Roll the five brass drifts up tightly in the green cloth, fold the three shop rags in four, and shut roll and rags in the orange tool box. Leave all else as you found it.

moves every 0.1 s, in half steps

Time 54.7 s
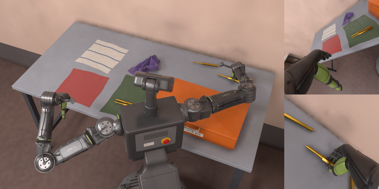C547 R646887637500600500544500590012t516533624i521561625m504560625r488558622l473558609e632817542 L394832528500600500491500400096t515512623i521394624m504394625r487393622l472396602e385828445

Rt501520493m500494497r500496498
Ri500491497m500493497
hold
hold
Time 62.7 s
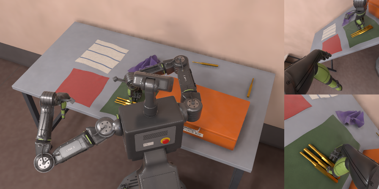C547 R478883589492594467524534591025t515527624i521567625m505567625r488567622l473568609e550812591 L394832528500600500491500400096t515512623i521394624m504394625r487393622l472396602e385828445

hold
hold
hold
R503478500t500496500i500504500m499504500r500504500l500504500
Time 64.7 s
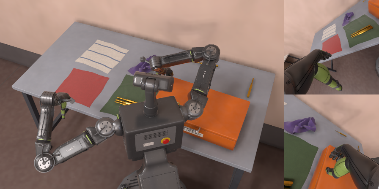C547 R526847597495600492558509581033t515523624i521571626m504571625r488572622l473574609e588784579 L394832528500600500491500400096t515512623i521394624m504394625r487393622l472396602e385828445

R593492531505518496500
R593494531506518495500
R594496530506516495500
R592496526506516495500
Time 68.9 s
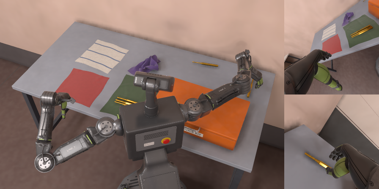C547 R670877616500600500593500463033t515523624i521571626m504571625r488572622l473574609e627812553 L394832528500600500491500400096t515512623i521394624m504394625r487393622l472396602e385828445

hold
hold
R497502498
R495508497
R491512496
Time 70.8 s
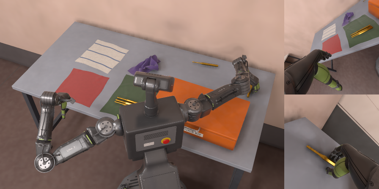C547 R668887615500600500593500463033t515523624i521571626m504571625r488572622l473573609e626815554 L394832528500600500491500400096t515512623i521394624m504394625r487393622l472396602e385828445

hold
Rt500505500i500494500m500495500r500494500l500495500
Rt500504500i500494500m500495500r500494500l500495500
Rt500504500i500494500m500495500r500494500l500495500
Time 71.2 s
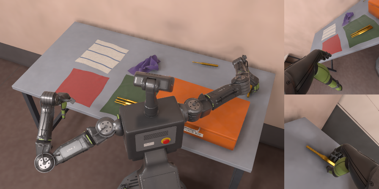C547 R668887615501600500593499463022t515528624i521565626m504564626r488563622l472566609e626815554 L394832528500600500491500400096t515512623i521394624m504394625r487393622l472396602e385828445

Rt500504500i500493500m500495500r500494500l500495500
Rt500504500i500492499m500494500r500499500l500495500
Rt500504500i500492499m500494500l500495500
Rt500504500i500493499m500494499l500495500
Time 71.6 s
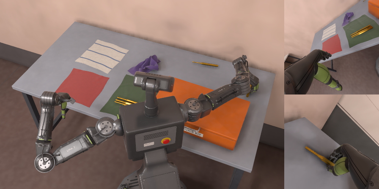C547 R668887615501600500593499463013t515531625i521559626m504559626r488561622l472560609e627815554 L394832528500600500491500400096t515512623i521394624m504394625r487393622l472396602e385828445

Rt501507498i500496499m500498499r500498499l500494500
Rt501515495i499492497m500497498l500496500
Rt502522492i499489495m501496497r500497499
Rm501495497
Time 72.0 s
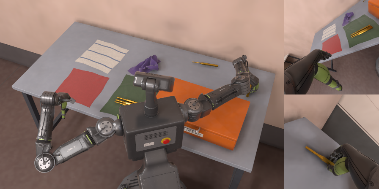C547 R668887615501600500593499463011t515533624i521559626m504559625r487559621l472555609e627815554 L394832528500600500491500400096t515512623i521394624m504394625r487393622l472396602e385828445

R497502500t502521493i499486495m501492497l500498500
Rt502520493
Rr500498500
hold
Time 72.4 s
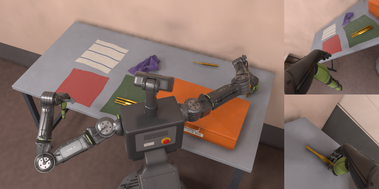C547 R668887615501600500593499463011t515533624i520559626m504559626r487558621l472554609e626815554 L394832528500600500491500400096t515512623i521394624m504394625r487393622l472396602e385828445

R498500499
R498496499
R498490499
R499486502m500493497r500498499
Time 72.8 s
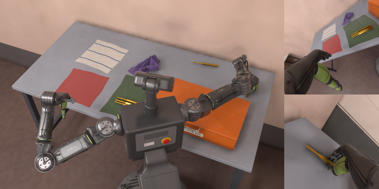C547 R668886615500600500593500463011t515533624i520559626m504558626r487558621l472553609e627815554 L394832528500600500491500400096t515512623i521394624m504394625r487393622l472396602e385828445

R499482502
R497478500
R498474499
R498474499
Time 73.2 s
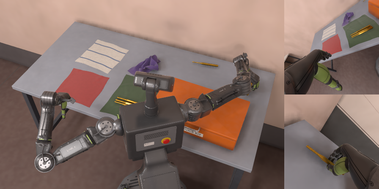C547 R668882615500600500593500463011t515533624i520559626m504558626r487557621l472553609e627814553 L394832528500600500491500400096t515512623i521394624m504394625r487393622l472396602e385828445

R500478500
hold
hold
hold
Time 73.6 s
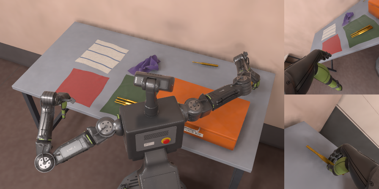C547 R668880615500600500593500463011t515533624i520559626m504558626r487557621l472553609e628814552 L394832528500600500491500400096t515512623i521394624m504394625r487393622l472396602e385828445

R497478500500496500500
R497456500500490500500
R496434499500486500500
R492422501500482500500
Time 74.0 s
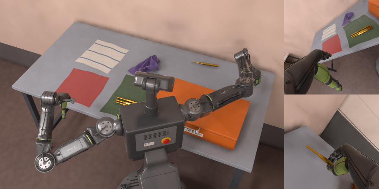C547 R668873615500600500595500469011t515533624i520559626m504558626r487557621l472553609e629813549 L394832528500600500491500400096t515512623i521394624m504394625r487393622l472396602e385828445

R486424502500478500500
R476432503502476501500
R457440502500474503500
R440442502499474504500
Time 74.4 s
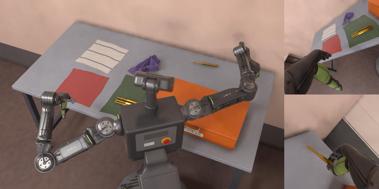C547 R662858615499600500599501486011t515533624i520559626m504558626r487557621l472553609e632813543 L394832528500600500491500400096t515512623i521394624m504394625r487393622l472396602e385828445

R426448501499474504500t501521492
R417456500499472504500
R415468499499472504500
R418478498499474504500
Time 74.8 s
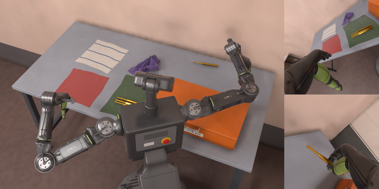C547 R643849615495600500599505509010t515533624i520559626m504558626r487557621l472553609e633813540 L394832528500600500491500400096t515512623i521394624m504394625r487393622l472396602e385828445

R421488498499478502500
R423494498499480502500
R423494498499480502500
R423494495499480502500
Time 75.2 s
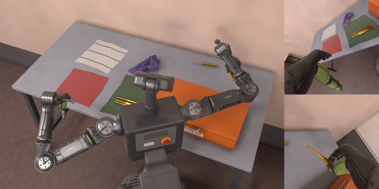C547 R627847615495600499597505524010t515533624i520559626m504558626r487557621l472553609e633813540 L394832528500600500491500400096t515512623i521394624m504394625r487393622l472396602e385828445

R420494495499480502500
R420494495499482502500
R420496492499480502500
R420496492500480500500t500520493i500486495r501500500e490480515
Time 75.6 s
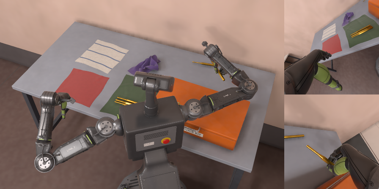C547 R610847613495600498592506538010t515533624i520559626m504558626r487557621l472553609e632812543 L394832528500600500491500400096t515512623i521394624m504394625r487393622l472396602e385828445

R420496492500480500500e489480522
R418492491499480502500e488482524
R418498488497480500500e485482528
R416496490499482502500e480474532
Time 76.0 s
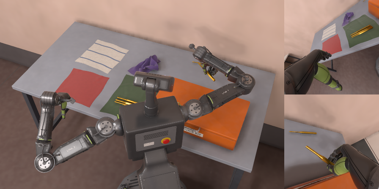C547 R594846611495600497586505550011t515533624i521558626m504558626r488558621l472553609e629807549 L394832528500600500491500400096t515512623i521394624m504394625r487393622l472396602e385828445

R418496488499482502500
R419496490499480502500
R418498488499480502500
R419498487499480502500
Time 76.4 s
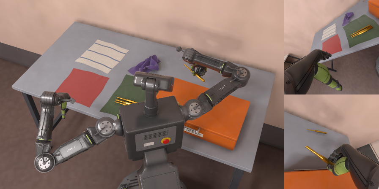C547 R576846609495600496578506562011t515533624i521558626m504558626r488558621l472553609e623802557 L394832528500600500491500400096t515512623i521394624m504394625r487393622l472396602e385828445

R419496487500480500500
R419498487500480500500e461468538
R422498486499480502500
R423496485499482502500
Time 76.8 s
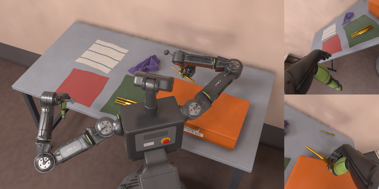C547 R556846606496600495567506574011t515533624i521558626m504558626r488558621l472553609e615796565 L394832528500600500491500400096t515512623i521394624m504394625r487393622l472396602e385828445

R421498484499482502500
R421498484499484502500
R419500482499488502500e438474539
R415500482499488502500e429472538
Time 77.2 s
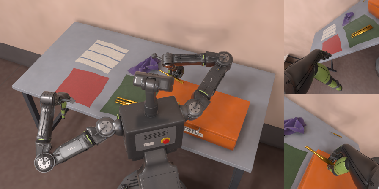C547 R538846602496600494558507581011t515533624i521558626m504558626r488558621l472553609e603791574 L394832528500600500491500400096t515512623i521394624m504394625r487393622l472396602e385827445

R415502479499488502500e424466532
R414502476500490500500e418460526
R414502476500490500500e414468525
R414504476499490502500e415482523
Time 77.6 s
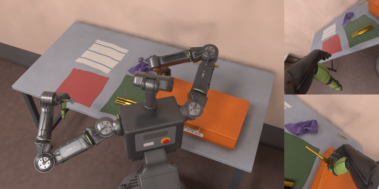C547 R519847597497600493552507585011t515533624i521558626m504558626r488558621l472553609e584784580 L394832528500600500491500400096t515512623i521394624m504394625r487393622l472396602e385828445

R414506476499490502500e416490522
R417508476499488502500e415494516
R421508476499488502500
R424508476499490502500
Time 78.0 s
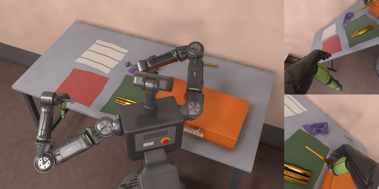C547 R501849592497600492545508589011t515533624i521558626m504558626r488558621l472553609e566782584 L394832528500600500491500400096t515512623i521394624m504394625r487393622l472396602e385828445

R430510475499490502500
R436512477499488502500t502521492i500487495
R443512480500488503500
R452514481502490501500
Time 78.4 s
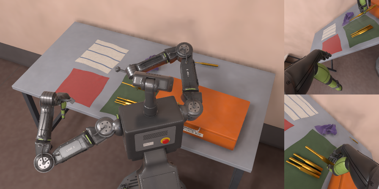C547 R487852587497600492537508592011t515533624i522558626m504559626r488558621l472553609e552784585 L394832528500600500491500400096t515512623i521394624m504394625r487393622l472396602e385827445

R460522484500492500500
R466534486499494502500e457514499
R469552488499496502500
R474568489500496500500e458548507
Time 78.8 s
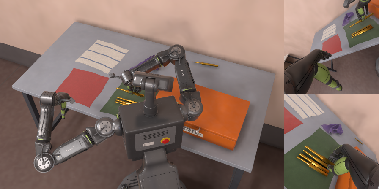C547 R479862584498600491533509594010t515533624i522558626m504559626r488558621l472553609e542788585 L394832528500600500491500400096t515512623i521394624m504394625r487393622l472396602e385827445

R480572491e464556509
R486564492502498501500
R492548494
R496534495
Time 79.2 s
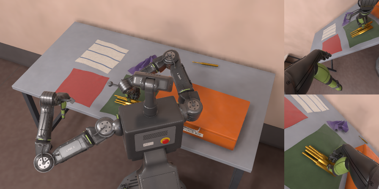C547 R476875583498600492532508594010t515533624i522558626m504559626r488558621l472553609e536798587 L394832528500600500491500400096t515512623i521394624m504394625r487393622l472396602e385828445

R500516497
hold
hold
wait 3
R506498499
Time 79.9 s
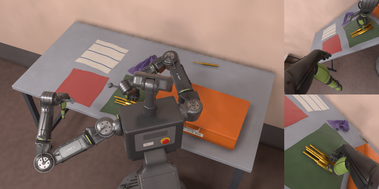C547 R476876583498600492532508594010t515533624i522558626m504559626r488558621l472553609e535800587 L394832528500600500491500400096t515512623i521394624m504394625r487393622l472396602e385828445

hold
hold
hold
R501500498t503520493m500492496r499499500
R503506500
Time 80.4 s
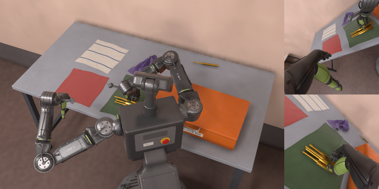C547 R476876582497600492532508594010t515533624i522558626m504559626r488558621l472553609e536800587 L394832528500600500491500400096t515512623i521394624m504394625r487393622l472396602e385828445

R503512500500502500500
R503516500
R503516500500502500500r501498499
R502512501500502500500
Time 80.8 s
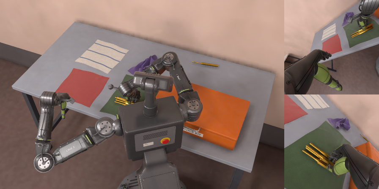C547 R476880582498600492533508594010t516533624i522558626m504558625r487557621l472553609e535802587 L394832528500600500491500400096t515512623i521394624m504394625r487393622l472396602e385828445

R503508500499502502500
R501506498499502502500
Rt501521493r499500500
hold
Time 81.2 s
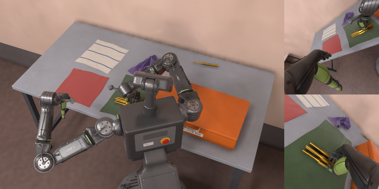C547 R476882582497600492534509593010t516533624i522558626m504558625r488556621l472553609e535804587 L394832528500600500491500400096t515512623i521394624m504394625r487393622l472396602e385828445

hold
R503498500t501519493i499489496m501494497
Rt500509498i499495499m500497499
Rt500499500i500501500m500501500
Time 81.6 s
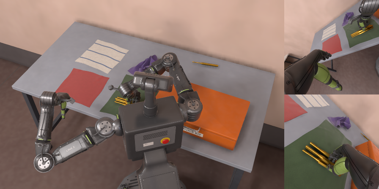C547 R476882582497600492534509593011t516533624i522559626m504558625r487557621l472553609e535804587 L394832528500600500491500400096t515512623i521394624m504394625r487393622l472396602e385828445

Rt500497500i500502500m500502500r500503500l500503500
Rt500496500i500504500m500504500r500505500l500505500
Rt500493499i500510499m500508499r500510500l500512500
Ri500507500m500507500r500508501
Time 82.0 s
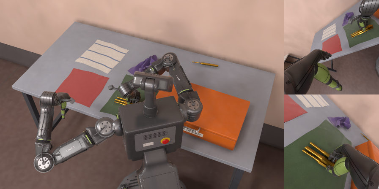C547 R476882582497600492534509593018t516529625i522562626m504561625r487560621l472557609e535803587 L394832528500600500491500400096t515512623i521394624m504394625r487393622l472396602e385828445

Rt499498500i499504499l500508500
Rl500506500
hold
Rt500501500
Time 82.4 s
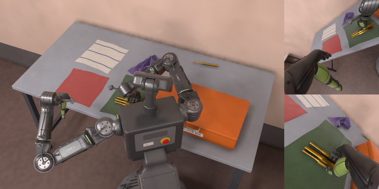C547 R476882582497600492534509593027t515525624i521567625m504567625r487567622l472568609e535803587 L394832528500600500491500400096t515512623i521394624m504394625r487393622l472396602e385828445

Rr501501500
hold
Rt500498500i500502500m500503500r500503500l500503500
R503484500t500496500i500504500m500504500r500504500l500504500
R503464500
